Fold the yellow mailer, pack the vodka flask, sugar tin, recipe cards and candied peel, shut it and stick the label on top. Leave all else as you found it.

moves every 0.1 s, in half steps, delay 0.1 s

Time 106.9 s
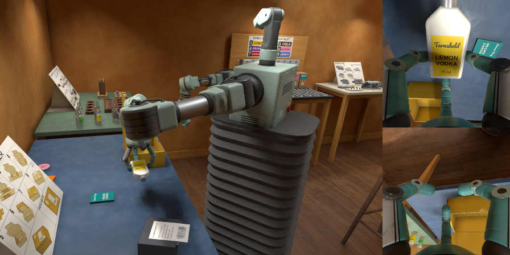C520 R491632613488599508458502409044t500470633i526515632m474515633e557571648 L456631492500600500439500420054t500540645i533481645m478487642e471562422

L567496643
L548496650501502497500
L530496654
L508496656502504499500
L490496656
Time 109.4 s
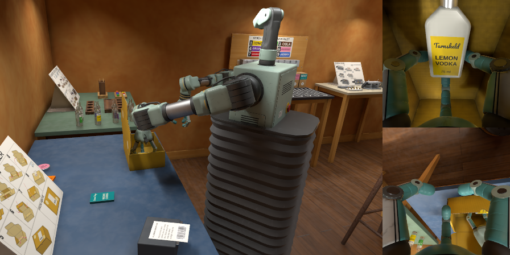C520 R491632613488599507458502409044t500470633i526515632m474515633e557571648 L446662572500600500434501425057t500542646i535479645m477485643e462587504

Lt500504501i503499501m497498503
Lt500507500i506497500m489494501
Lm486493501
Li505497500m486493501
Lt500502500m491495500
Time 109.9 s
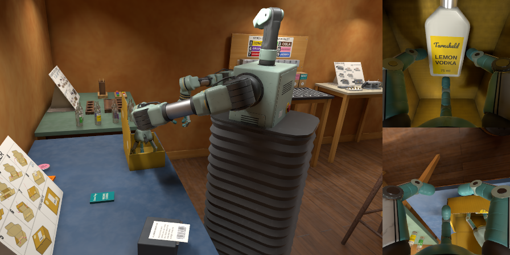C520 R491632613488599507458502409044t500470633i526515632m474515633e557571648 L446661571500600500434500425073t500548647i540477646m467480646e462586504

Lm495497500
Lm496498500
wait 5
L501498497
L502498495
hold
hold
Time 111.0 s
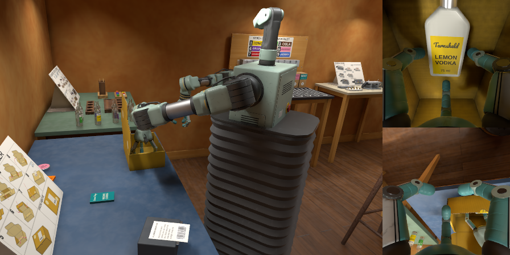C520 R491632613488599507458502409044t500470633i526515632m474515633e557571648 L446661571500600500434501425084t500550647i543475647m457475647e462586504

L501498497
hold
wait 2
Lm501501499e497482512
Le491462518
Le487446519
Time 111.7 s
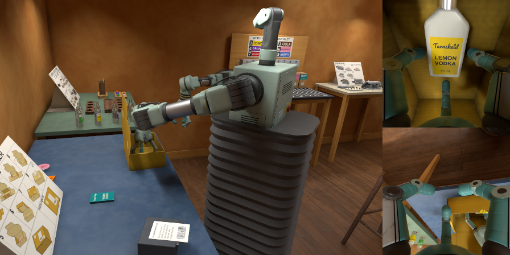C520 R491632613488599507458502409044t500470633i526515632m474515633e557571648 L446661571500600501434501425084t500550647i543475647m456475647e462586504

Le488440526
Lm499500501e491440527
Le494438529
Le497440535
Li501499500e501440535
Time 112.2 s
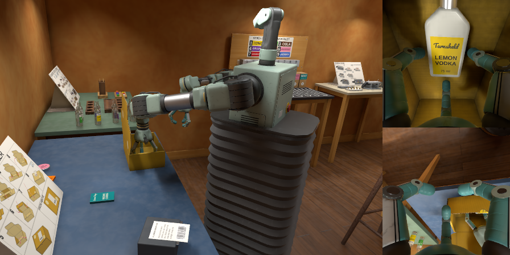C520 R491632613488599507458502409044t500470633i526515632m474515633e557571648 L446661571500600500434500425083t500550647i543475646m457475646e460575507

Le505446538
Le508448540
Lm499499500e512452543
Le515454550
Le518458547
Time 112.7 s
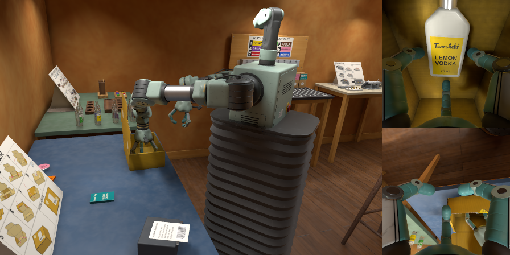C520 R491632613488599507458502409044t500470633i526515632m474515633e557571648 L446661571500600501434501425084t500550647i544475646m457475647e460563513

Le519464544
hold
hold
hold
Li499500500
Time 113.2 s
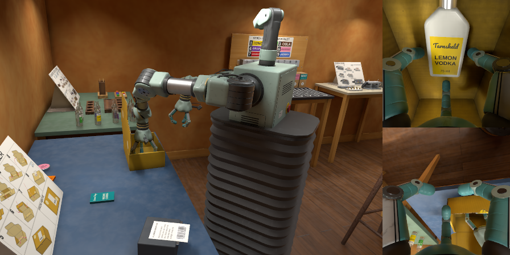C520 R491632613488599507458502409044t500470633i526515632m474515633e557571648 L446661571500600501434501424085t500550647i544474646m456475647e462556520

hold
hold
L503462496e494486492
L504426498e488466475
L502386499e479454457
L501366497m500501500e477452447
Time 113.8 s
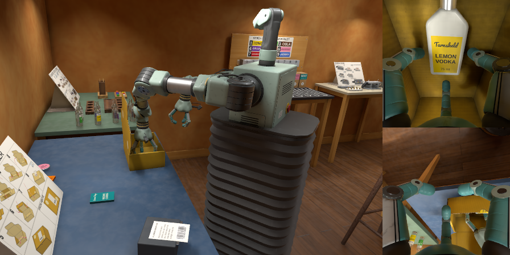C520 R491632613488599507458502409044t500470633i526515632m474515633e557571648 L446658571500600500434500425085t500550647i543474646m456474647e462553519

L501358497e478460444
L500364496e483462451
L501398497e491472467
Lm501500500e496488487
hold
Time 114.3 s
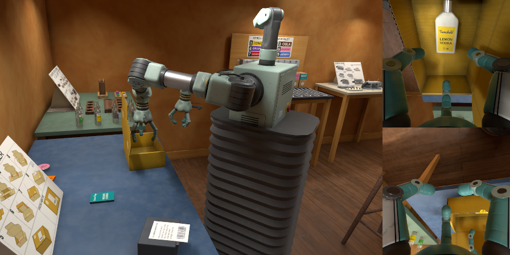C520 R491632613488599507458502409044t500470633i526515632m474515633e557571648 L446634571500600501434501424085t500550647i543474646m456475647e458544508

hold
hold
hold
B502500497
B508501489
